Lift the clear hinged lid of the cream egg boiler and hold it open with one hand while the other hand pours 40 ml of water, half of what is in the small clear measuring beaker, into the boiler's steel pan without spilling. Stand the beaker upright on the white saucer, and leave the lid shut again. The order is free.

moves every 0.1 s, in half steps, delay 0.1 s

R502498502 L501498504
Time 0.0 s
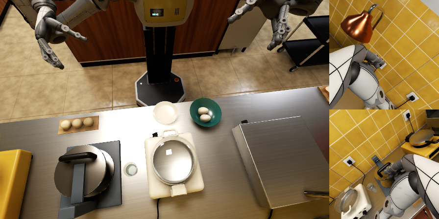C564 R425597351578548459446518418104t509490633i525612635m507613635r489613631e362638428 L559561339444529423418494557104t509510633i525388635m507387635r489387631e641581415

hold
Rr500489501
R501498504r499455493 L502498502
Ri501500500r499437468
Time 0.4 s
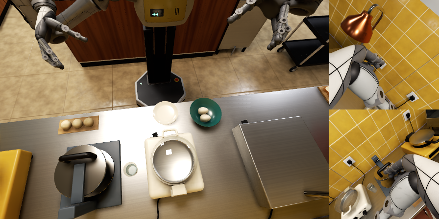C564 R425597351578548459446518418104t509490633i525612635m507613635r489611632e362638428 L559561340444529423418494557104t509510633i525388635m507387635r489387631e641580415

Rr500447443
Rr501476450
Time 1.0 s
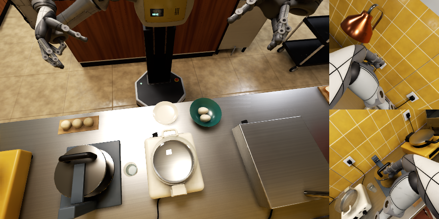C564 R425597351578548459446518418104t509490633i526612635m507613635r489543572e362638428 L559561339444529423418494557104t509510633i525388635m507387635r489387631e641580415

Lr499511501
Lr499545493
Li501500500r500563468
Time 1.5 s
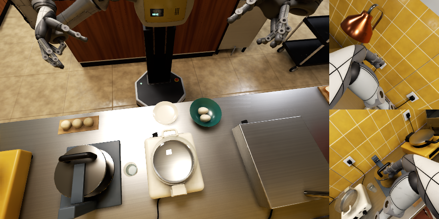C564 R425597351578548459446518418104t509490633i526612635m507613635r489543572e362638428 L559561339444529423418494557104t509510633i525388635m507387635r487432622e641580415

Lr501505473
Lr500500492
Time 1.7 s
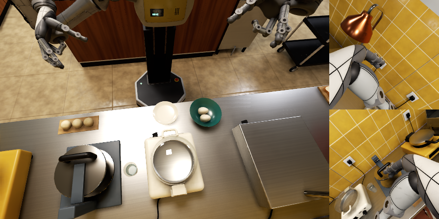C564 R425597351578548459446518418104t509490633i526612635m507613635r489543572e362638428 L559561339444529423418494557104t509510633i526388635m507387635r489457580e641580415

Rt500502501i500499500 Lt500498501i500501500r500500497
R507502491500504502500t501506501i500496501m500496500 L494512499501502494500t501494501i500504501m500504500
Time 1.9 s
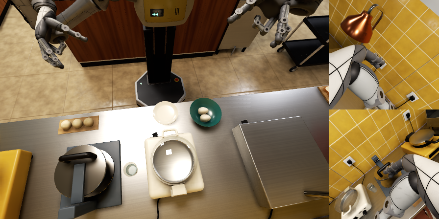C564 R425597351578548459446518418104t509490633i526612635m507613635r489543572e362638428 L559561339444529423418494557104t509510633i526388635m507387635r489457573e641580415

R517512474498508502500t501509501i500493500m500493500 L485530492500506486500t501491501i500507501m500507500
R529520457498512504500t502510500i500491500m500490500 L476548483501508478500t502490500i500510500m500510500
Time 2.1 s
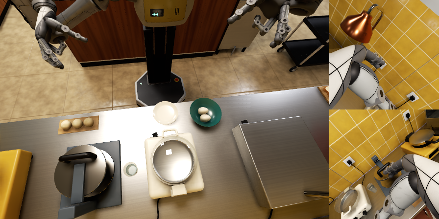C564 R426597351577549459445518419103t509492633i526610635m507612635r489543572e362638427 L558562339444530423418495558103t509508633i526389635m507388635r489456571e641581415

R537526446497516506500t501507500i500490500m500489500 L470560480501510474500t501493500i500511500m500511500
R539528442497518506500i500496500m500495500e514490451 L466566480501510472500i500509499m500511500
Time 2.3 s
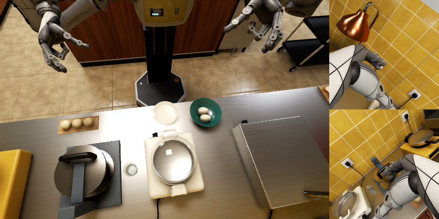C564 R428600346575549455442517421090t510499635i526604636m506606635r489543572e363637425 L556567337444534425420501560090t510501635i526396636m506394635r489457571e640582413

R540528440495518505500t500502499i500496500m500495500e521496446 L466568480502512470500t500498499i500509500m500511500
R540528440495518505500e527496441 L464568479502512470500t501494500i500510500m500511500
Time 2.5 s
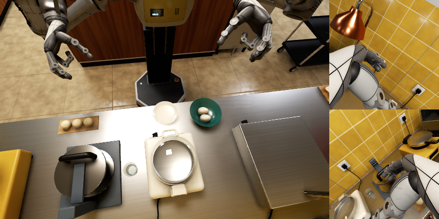C564 R432603339571550450436515424081t511502634i526599636m506600635r489543572e364636420 L552575335445540427423509563079t511498634i526403636m506402635r489457571e638584411

R540528440497518506500t500501500i499500500m500499500e532498435 L464568479502512470500t501491500i500511500m500511500
R542528439497518506500t500506500i500498500m500497500r500500498e539502432 L464566479502512470500t502490500i500511500m500511500
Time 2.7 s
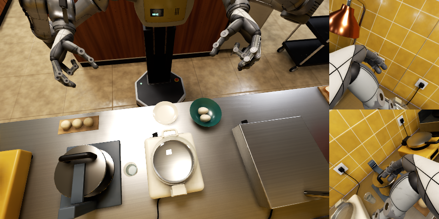C564 R436606332567551445432513428078t511503634i526598635m506598635r489543572e366636414 L548582332447547430427517566071t511496634i526408636m506409635r489457571e636586408

R542528439497520506500t500499500i500499500m500499500r500500499e543506433 L466566480500510468500t502490500i500511500m500511500
R542530439497520506500t500501500i500499500e548508435 L464566479500510470500t502490500i500511500m500511500
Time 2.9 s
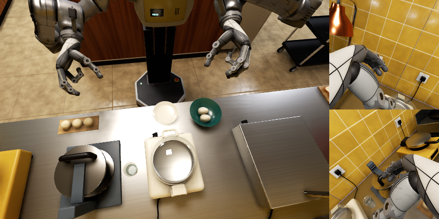C564 R440610325562552441427511433077t511504634i525598636m506598635r489543571e370636407 L544590330449553432433525570058t512490634i526416635m506416635r489457571e634588405

R542530439495518505500r500500501e556512438 L464568479502512470500t502490500i500511500m500511500
R542530439495518505500 L464568479502512470500t502490500i500505500m500505500
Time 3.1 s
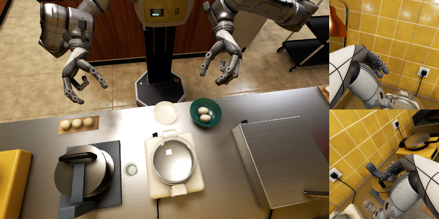C564 R444613318557552437422509438076t511505634i525597636m506596635r489543571e375636401 L541598327454559434439532572044t513483634i526423636m506423635r489457571e631590402

R542532441497518506500e545494443 L464566479502512470500t502490500i500504500m500504500
R542532441497518506500e533472446 L462566479502510470500t500499500i500503500
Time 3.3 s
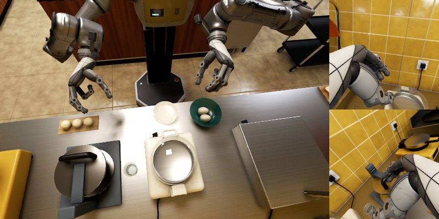C564 R448616311552552432418507443075t511505634i525597636m506597635r489543571e380638395 L537605325458565437446538575033t514477634i526428636m506428635r489457571e628592399

R538532440497518506500e531464447 L462566479502510470500t500494498i499506498m500506498r500500498
R538534440497516506500e527446445 L462568479502512470500t500499500i500500499m501500500r500500501
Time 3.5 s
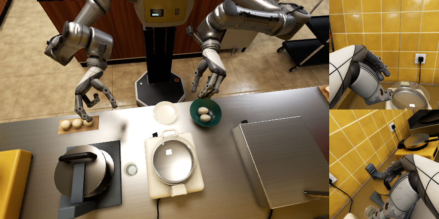C564 R452620304546553429415505448075t511505634i525597636m506597635r489543571e384635389 L533613322463570439453543577027t515473634i526430636m506430635r489457571e624593396

R537538442498514504500e519418442 L462568479502512470500t500499500i500499500m500499500r500500501
R533538448498512504500e517408446 L466564482500510470500t500494499i500501500m500501499r500500499
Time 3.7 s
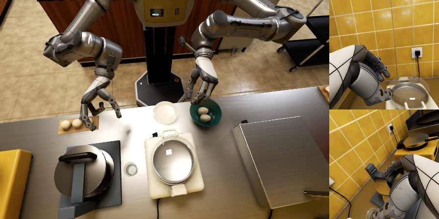C564 R456624298541553426412503453075t511505634i525597636m506597635r489543571e387630384 L529620320468574441462547579022t515471633i525433634m507432634r489457570e620595392

R525538457500508504500e522426456 L468558482499510472500t500499500i500499501m500499500r501500500
R518536468500506502500e520450468 L470552484501510476500
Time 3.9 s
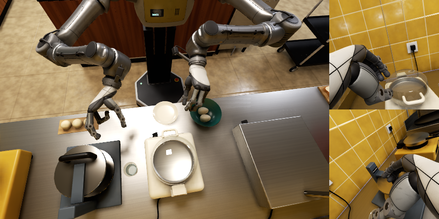C564 R459629291537553423410501457075t511505634i525597636m506597635r489543571e388620378 L526628317475577442471551581023t515471634i525431635m507431635r489457571e616597389

R511536475e519468478 L473546489502508480500t500494499i500502500m500502500r500500499e466504478
R508532481e514480484 L479536491500506484500t500500501i500499500m500499501r499500500e468486482
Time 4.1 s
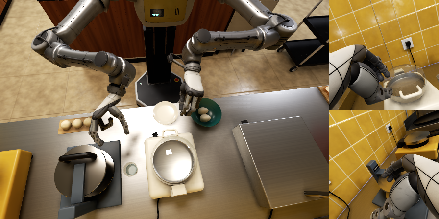C564 R461633287535553422409500459075t511505634i525597636m506597635r489543571e391615375 L522634315480580443479553582023t515469634i525431635m507431635r490457571e612598387

R508526485e514486488 L485528494499504488500t500497500i500501500m500501500e472474480
R507516493e511494491 L490518497501504492500t499503501i500498500m500498500r500500501e480478485
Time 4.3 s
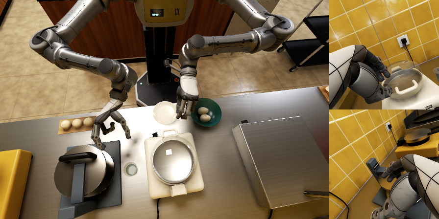C564 R462637285534553422409500460075t511505634i525597636m506597635r489543571e392612373 L520638314484581444484554583018t516466633i525432635m507432635r489457570e608596385

Re507496495 L498506500500502496500m500499500
hold
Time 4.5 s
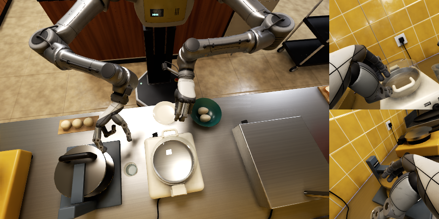C564 R463639283534553422409500459075t511505634i525597636m506597635r489543571e393611372 L519641313486582444487555583020t516467634i525431635m507431635r489457571e606594383

hold
hold
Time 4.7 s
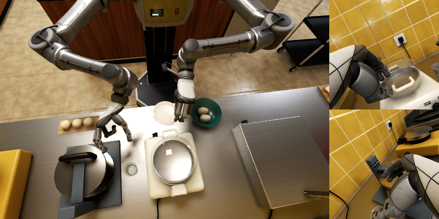C564 R463639283534553422409500459075t511505634i525597636m506597635r489543571e393611372 L519641313486582444487555583022t515469634i525430635m507430635r489457571e606593383

hold
hold
R501496504 L501496504
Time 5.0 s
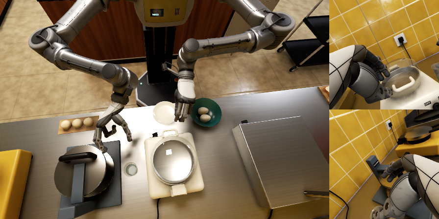C564 R463639283534553422409500459075t511505634i525597636m506597635r489543571e393611372 L519641313486582444487555583022t515469634i525430635m507430635r489457571e606593383

hold
hold
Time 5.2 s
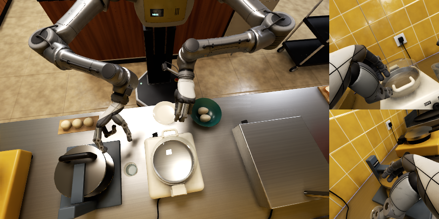C564 R463639284534553422409500459075t511505634i525597636m506597635r489543571e393611372 L519641313486582444487555583022t515469634i525430635m507430635r489457571e606593383

hold
L494510497e487492492
L485522488e468476484
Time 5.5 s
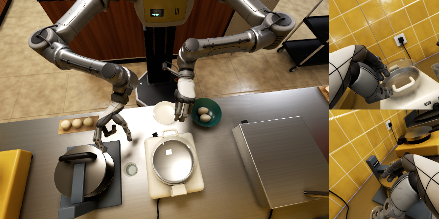C564 R463639284534553422409500459075t511505634i525597636m506597635r489543571e393611372 L519641313486582444487555583022t515469634i525430635m507430635r489457571e606593383

L476530481e450462478
L474534479e439462474
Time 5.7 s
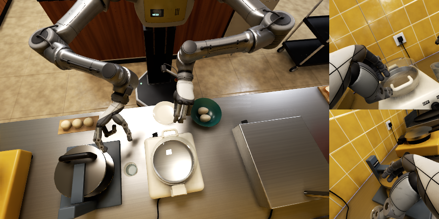C564 R463639284534553422409500459075t511505634i525597636m506597635r489543571e393611372 L518643312486582444487555583023t515469634i525430635m507430635r489457571e603591382

L478536479e444474479
L484532482e446480481
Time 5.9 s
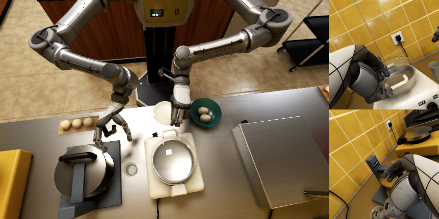C564 R463639284534553422409500460075t511505634i525597636m506597635r489543571e393611372 L514647309486582444487555583023t515469634i525430635m507430635r489457571e597587379

L490528485e457486487
L494522487e463490489
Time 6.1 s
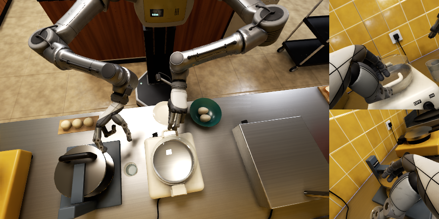C564 R463639284534553422409500460075t511505634i525597636m506597635r489543571e393611372 L512651306486582444487555583023t515469634i525430635m507430635r489457571e592584377

L497518490e471492492
L499514492e480496496
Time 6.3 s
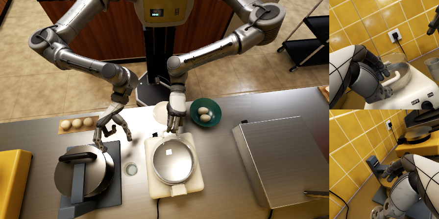C564 R463639284534553422409500459075t511505634i525597636m506597635r489543571e393611372 L512654305486582444487555583023t515469634i525430635m507430635r489457571e588583376

Le488500497
hold
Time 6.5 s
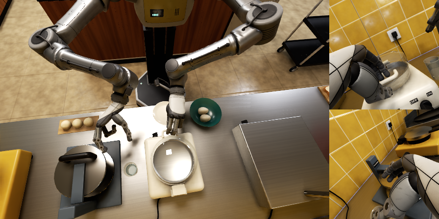C564 R463639284534553422409500459075t511505634i525597636m506597635r489543571e393611372 L511656303486582444487555583023t515469634i525430635m507430635r489457571e586582376

hold
Lt500498500i500501500m500501500
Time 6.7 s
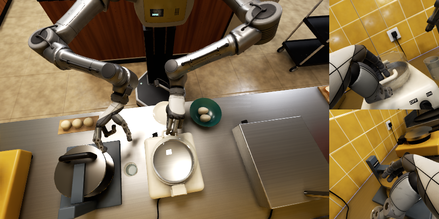C564 R463639284534553422409500459075t511505634i525597636m506597635r489543571e393611372 L511656303486582444487555583022t515469634i525430635m507430635r489457571e586582376

Lt501495500i500504500m500504500
hold
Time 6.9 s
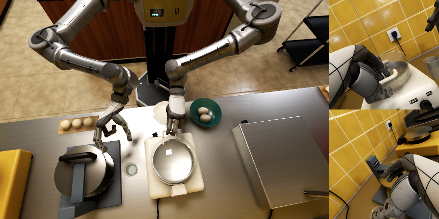C564 R463639284534553422409500459075t511505634i525597636m506597635r489543571e393611372 L511656303486582444487555583022t515469634i525430635m507430635r489457571e586582376

L502498502t501495500i500504500m500505500
Lt501496500i500504500m500505500
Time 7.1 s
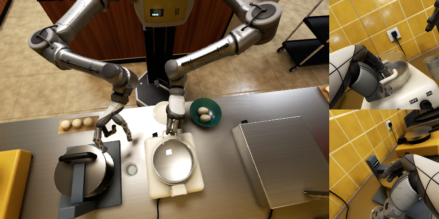C564 R463639284534553422409500459075t511505634i525597636m506597635r489543571e393611372 L511656303486582444487555583016t516465634i525433635m507433635r489457571e586582376

Lt501496500i500499500m500505500
Lt501496500i500499500m500505500
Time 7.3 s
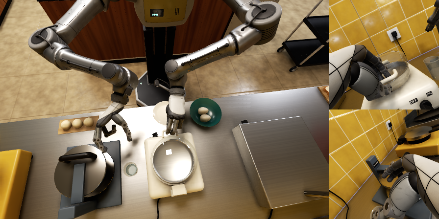C564 R463639284534553422409500459075t511505634i525597636m506597635r489543571e393611372 L511656303486582444487555583011t516463634i526434636m507436635r489457571e586582376

Lt501496500m500499500
Lt501496500m500499499
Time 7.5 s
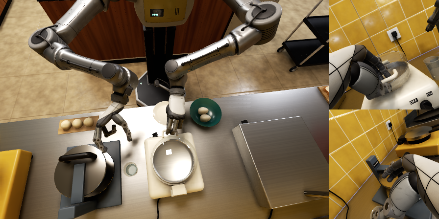C564 R463639284534553422409500459075t511505634i525597636m506597635r489543571e393611372 L511656303486582444487555583008t517460634i526434635m507438636r489457571e586582376

Lt501496500m500499499
Lt501496500
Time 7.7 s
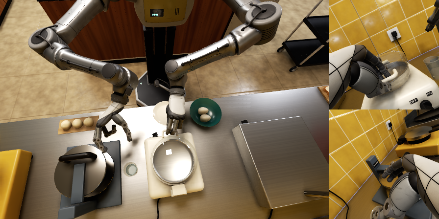C564 R463639284534553422409500459075t511505634i525597636m506597635r489543571e393611372 L511656303486582444487555583007t517458634i526433636m507436635r489457571e586582376

Lt500498499i500502499m500502499
Lt500498498m500503499r500500498
Lt500497498i500503499m500504499r500500497
L500498502t500496499r500500497
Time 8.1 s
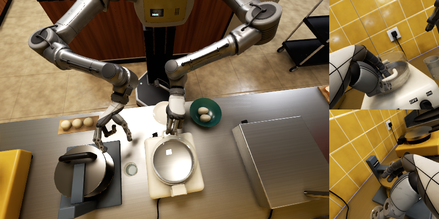C564 R463639284534553422409500459075t511505634i525597636m506597635r489543571e393611372 L511656303486582444487555583005t517457634i526434635m507437635r489457571e586582376

Lt500496499r500500497
Lt500496499r500499498
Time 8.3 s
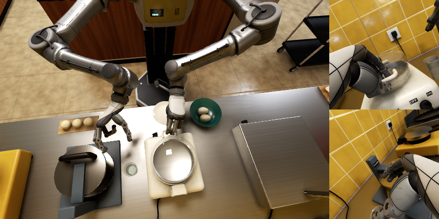C564 R463639284534553422409500459075t511505634i525597636m506597635r489543571e393611372 L511656303486582444487555583004t517457634i526435635m507438635r489457568e585582376

Lt500496499r500499498
L502498502
L502494502
L502480500
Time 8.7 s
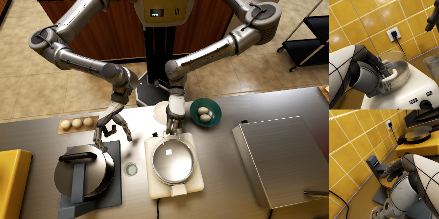C564 R463639284534553422409500459075t511505634i525597636m506597635r489543571e393611372 L511656303486582444487555583004t517457634i526435635m507438635r489456566e585582376

L502464498
L503442494502498500500
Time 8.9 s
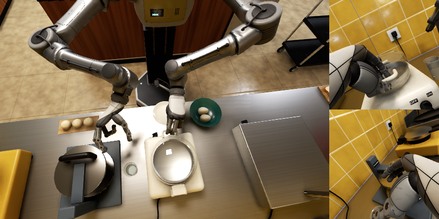C564 R463639284534553422409500459075t511505634i525597636m506597635r489543571e393611372 L511655303486582444487555583004t517457634i526435635m507438635r489456566e586581376

L504424486
L505412478502500500500
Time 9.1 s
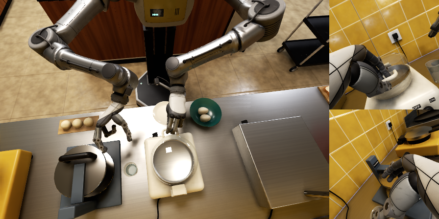C564 R463639284534553422409500459075t511505634i525597636m506597635r489543571e393611372 L511650302486582444487554583004t517457634i526435635m507438635r489456566e586577376

L508410471
L509412463502500500500
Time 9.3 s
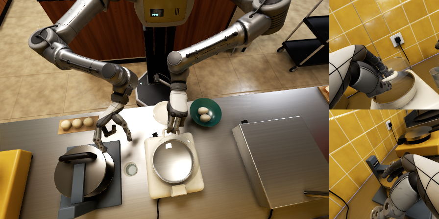C564 R463639284534553422409500459075t511505634i525597636m506597635r489543571e393611372 L512641300486582445487553583004t517457634i526435635m507439635r489456566e587571377

L509416459
L510420451502500502500
